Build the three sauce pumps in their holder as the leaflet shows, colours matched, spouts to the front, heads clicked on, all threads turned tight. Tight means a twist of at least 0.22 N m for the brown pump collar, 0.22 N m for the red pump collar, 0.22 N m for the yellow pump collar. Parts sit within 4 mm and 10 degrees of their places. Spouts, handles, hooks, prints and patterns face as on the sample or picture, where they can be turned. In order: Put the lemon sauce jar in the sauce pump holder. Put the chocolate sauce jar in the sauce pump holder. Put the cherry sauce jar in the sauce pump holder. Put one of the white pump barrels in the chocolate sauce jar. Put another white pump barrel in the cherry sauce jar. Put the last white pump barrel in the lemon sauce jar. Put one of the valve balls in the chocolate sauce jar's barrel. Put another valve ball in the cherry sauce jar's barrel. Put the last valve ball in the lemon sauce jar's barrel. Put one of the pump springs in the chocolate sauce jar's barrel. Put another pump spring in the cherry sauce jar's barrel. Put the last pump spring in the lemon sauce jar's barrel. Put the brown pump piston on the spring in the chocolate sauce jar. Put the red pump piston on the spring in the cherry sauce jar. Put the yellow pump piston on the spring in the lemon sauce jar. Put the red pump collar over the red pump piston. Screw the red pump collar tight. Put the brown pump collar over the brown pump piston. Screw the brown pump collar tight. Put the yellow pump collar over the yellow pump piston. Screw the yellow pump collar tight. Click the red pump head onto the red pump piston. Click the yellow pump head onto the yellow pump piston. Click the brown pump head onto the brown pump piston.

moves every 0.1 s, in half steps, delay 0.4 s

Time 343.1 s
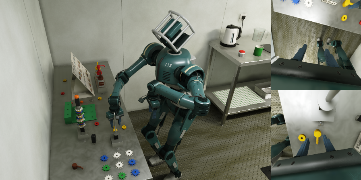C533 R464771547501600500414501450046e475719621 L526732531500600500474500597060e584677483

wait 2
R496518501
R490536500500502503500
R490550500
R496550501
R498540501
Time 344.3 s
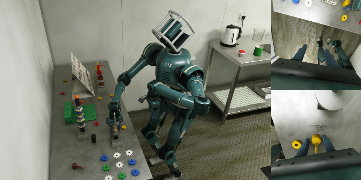C533 R463783546500600500414500450046e477722620 L526732531500600500474500596060e584677483

hold
R500500500
hold
R500496500
R500478503
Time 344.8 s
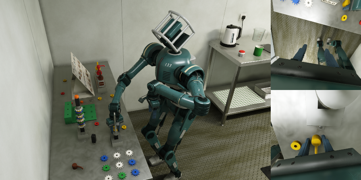C533 R463784546500600500414500450030e478722620 L526732531500600500474500597060e584677483

R496458511500502500500
R491444536500506500500
R483442565502510499500
R478448587502514499500
R477454599500516500500
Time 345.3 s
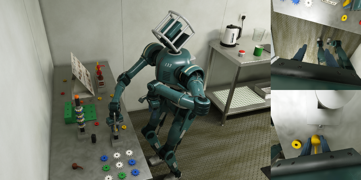C533 R463781547500600500414500450028e477722620 L526732531500600500474500597060e584677483

R476460604500516500500
R475460605502516499500
R475462605502518499500
R476462607502518499500
R476462607502518499500
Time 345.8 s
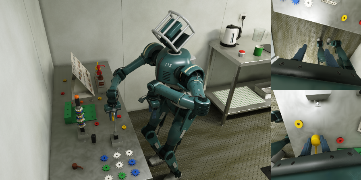C533 R458767566499600499409499459028e468721638 L526732531500600500474500597060e584677483

R475460605502516499500
R475460605502518499500
R475462605502518499500
R473464604502518499500
R473462604500518500500
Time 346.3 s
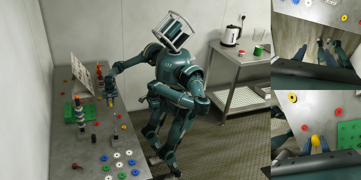C533 R451756596500600500403500475028e464718669 L526732531500600500474500597060e584677483

R473462604500520500500
R473462607500522500500
R472464605502522499500
R472464605503522500500
R471466604503522500500
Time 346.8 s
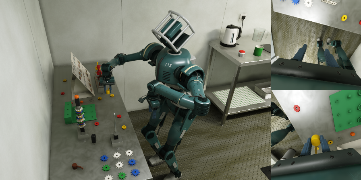C533 R444747621500600500400500490028e467712688 L526732531500600500474500597060e584677483

R471466604500524500500
R469466605500526500500
R467466606501528502500
R467468606503530500500
R467470606502530499500
